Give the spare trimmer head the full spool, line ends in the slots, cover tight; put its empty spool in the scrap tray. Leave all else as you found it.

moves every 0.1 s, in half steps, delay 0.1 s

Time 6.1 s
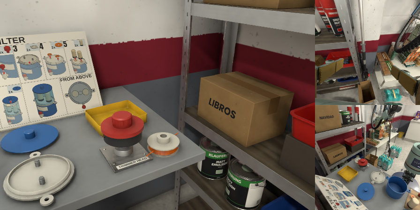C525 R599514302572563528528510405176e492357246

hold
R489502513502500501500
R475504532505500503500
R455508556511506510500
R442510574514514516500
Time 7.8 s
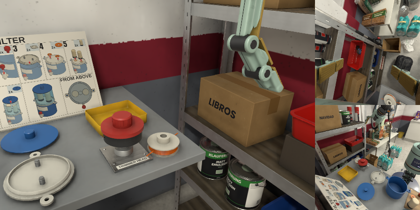C525 R556521351554581522427558465176e476359269

R443508552539548521500
R445508549540546519500
R444508546540544519500
R442508545537544520500
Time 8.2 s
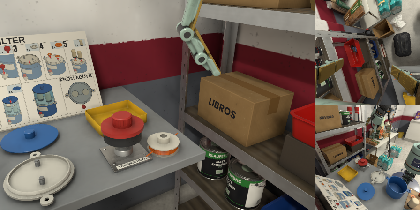C525 R544523361552582526414551510176e471360274

R442508545537546520500
R440508544538546523500
R437508543537546525500
R437508543536546527460
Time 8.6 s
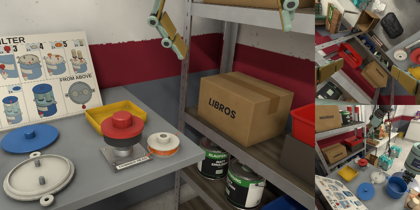C525 R532524370549582530419530551176e467361278

R435508542532548529460
R434510539530550535460
R438508536523548536500
R444508533516542535460
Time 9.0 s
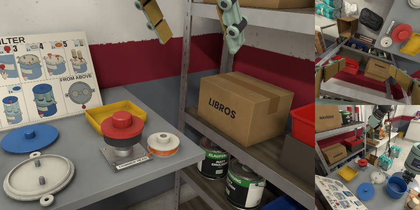C525 R518526379542585530441500581151e463362281

R446508529513540533460
R444508528513542533460
R441510529510546534460
R439516530507550535462
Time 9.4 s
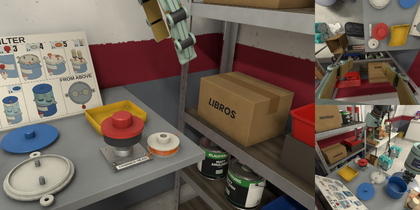C525 R506528385532591526472483595102e461364285

R433520532507556537500
R430526533505558536500
R433532532501560534500
R433544532496560531500
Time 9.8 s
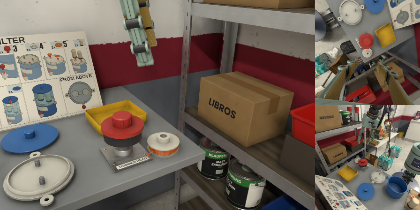C525 R492532391519596518519478596078e460368293

R433558532491558531500
R441576529488552530500
R454586522486544524500
R468586515489530519500
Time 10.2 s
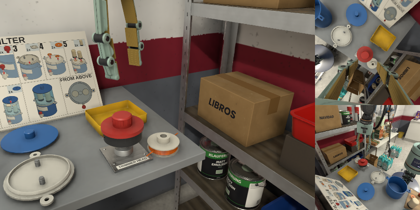C525 R480547397506600505557493582078e461379310

R480578508491518513500
R492562503496510507500
R497546501500504504500
R501522498
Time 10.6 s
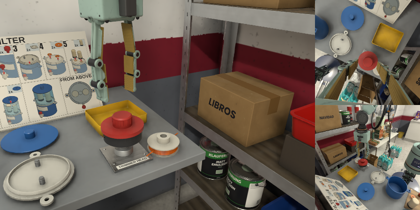C525 R477560399500600499565500576078e463388321

hold
R500500500
hold
hold
R501504498500500500486
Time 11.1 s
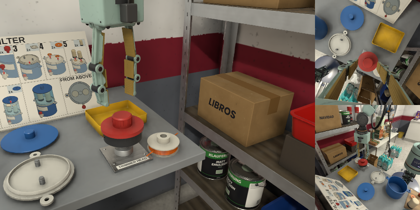C525 R477561399500600500565500576078e463389321

R508520497
R513540495
R513556495
R510558498
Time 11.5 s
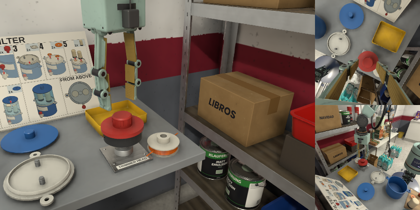C525 R479567398499600500565501576064e465392324

R504550500
R502538501501500498500
R499520497
hold
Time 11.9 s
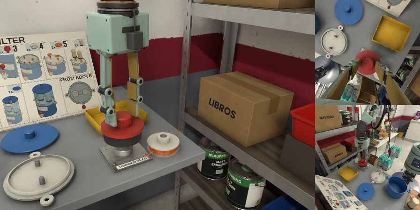C525 R480576398500600500565500576064e466397329

R500498500
R499498502500500500475
hold
R500500500
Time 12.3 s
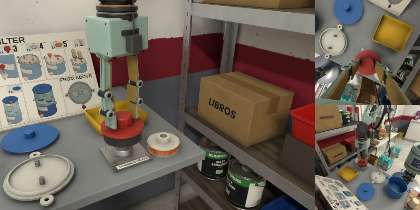C525 R480576398500600500565500576064e466397329

hold
hold
hold
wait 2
R500500500500466500500
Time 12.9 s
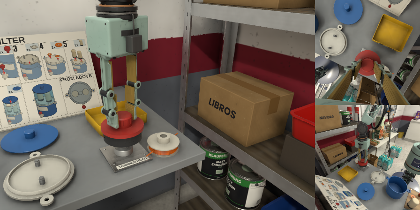C525 R480576398500600500565500576050e466397329

R500500500500432500500
R500500500500414500500
R500500500500414500500
R500500500500414500500
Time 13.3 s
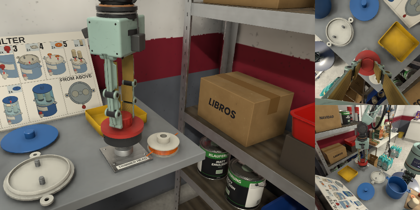C525 R480576398500600500524500597050e466397329

R500500500500416500500
R501500498500416500500
R501500498500416500500
R501500498500416500500
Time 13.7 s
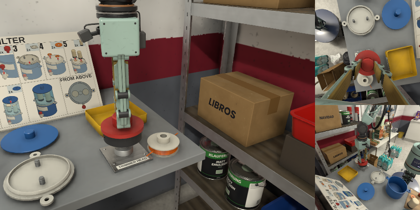C525 R480576398500600500463500593050e466397329

R501500498500416500500
R501500498500416500500
R501500498500416500500
R501500498500418500500
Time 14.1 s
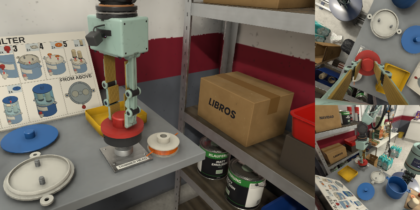C525 R480576398500600500416500554050e466397329

R501500498500416500500
R501500498500416500500
R501500498500416500500
R501502498500416500500
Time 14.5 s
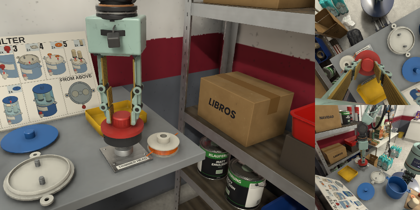C525 R479576398500600500400500496050e466397329

R501502498500416500500
R503502499500416500500
R503502499500418500500
R503502499500416500500
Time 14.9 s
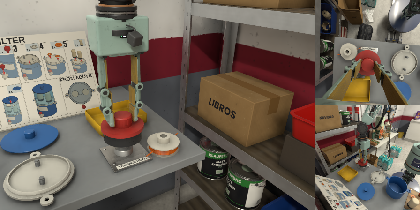C525 R479576398500600500421500439050e466397329

R503502499500416500500
R503502499500416500500
R503502499500418500500
R503502499500416500500
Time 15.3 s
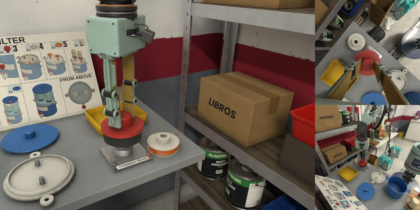C525 R479576398500600500470500405050e466397329

R503502499500416500500
R503502499500416500500
R503502499500416500500
R503502499500416500500
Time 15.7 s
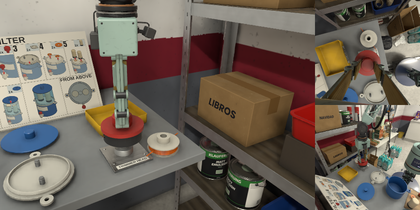C525 R479576398500600500530500405050e466397329

R503502499500416500500
R503502499500416500500
R503502499500434500510
R502502501500468500500
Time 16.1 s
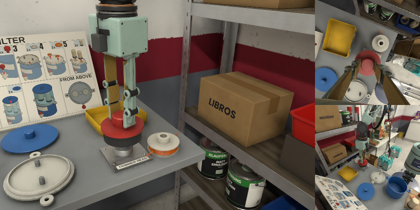C525 R479576398500600500575500434050e466397329

R502502501500492500500
hold
hold
R500500500
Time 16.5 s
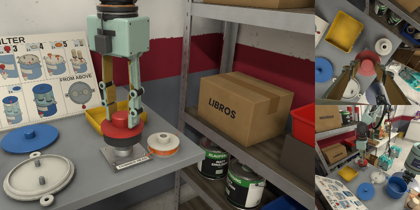C525 R480576398500600500584500445061e467397329

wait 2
R500500500500534500500
R500500500500568500500
R500500500500584500500
R500500500500584500500
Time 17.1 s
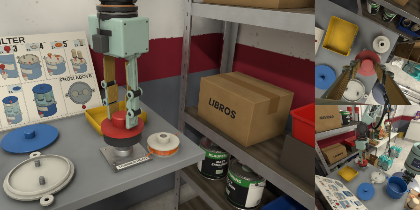C525 R480576398500600500563500422060e467397329

R500500500500584500500
R500500500500584500500
R500500500500584500500
R500500500500582500500
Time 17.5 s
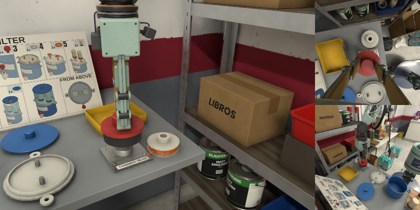C525 R480576398500600500506500400060e467397329

R500500500500582500500
R500500500500584500500
R500500500500584500500
R500500500500582500500
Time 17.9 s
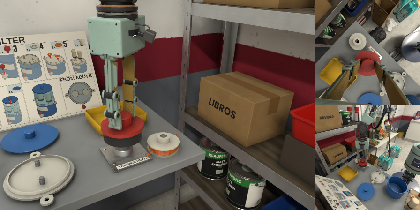C525 R480576398500600500448500415060e467397329

R500500500500582500500
R500500500500584500500
R500500500500584500500
R500500500500584500500
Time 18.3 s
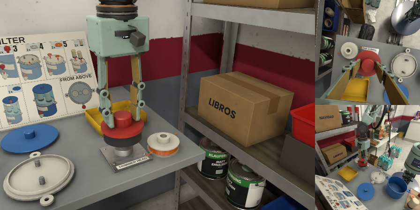C525 R480576398500600500408500460060e466397329

R500500500499584502500
R500500500499582502500
R500500500500582500500
R498500499500584500500
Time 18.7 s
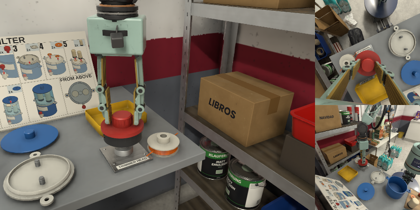C525 R480576398500600500402500519060e467397329

R500500500500584500500
R500500500500582500500
R500500500500582500500
R500500500500582500500
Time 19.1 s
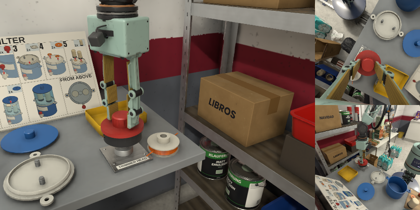C525 R480576398500600500431500572061e466397329

R500500500500584500500
R500500500500584500500
R500500500500584500500
R500500500500582500500
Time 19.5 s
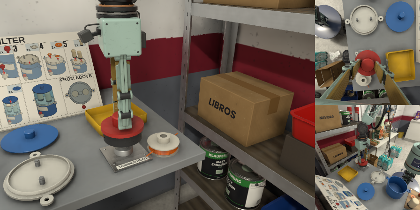C525 R480576398500600500485500599060e466397329

R500500500500582500500
R500500500500584500500
R500500500500584500500
R500500500500578500500
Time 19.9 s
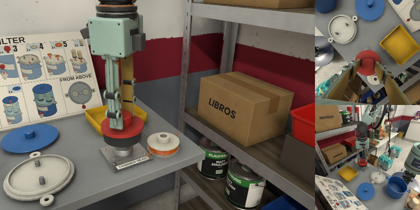C525 R480576398500600500544500590060e466397329

R500500500500548500500
R500500500500518500500
hold
R500500500500500500479
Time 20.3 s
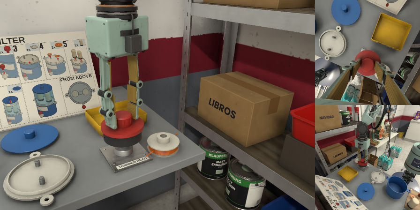C525 R480576398500600500569500573061e466397329

hold
hold
hold
R500500500500494500500
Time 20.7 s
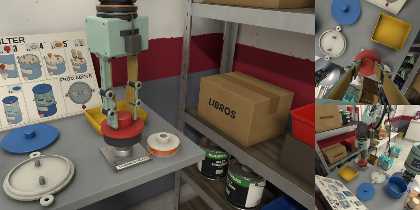C525 R480577398500600500569500573050e466397329

R500500500500464500500
R500500500500434500500
R500500500500418500500
R500500500500416500500
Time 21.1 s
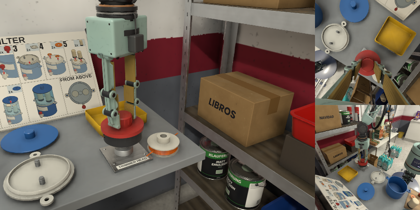C525 R480576398500600500542500591050e466397329

R500500500500416500500
R500500500500416500500
R500500500500416500500
R500500500500416500500
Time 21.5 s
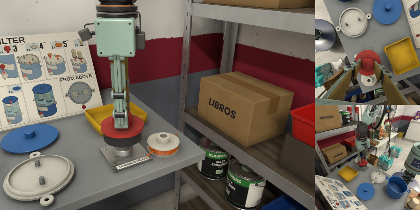C525 R480576398500600500482500598050e466397329

R500500500500416500500
R501500498500416500500
R501500498500416500500
R499500497500418500500
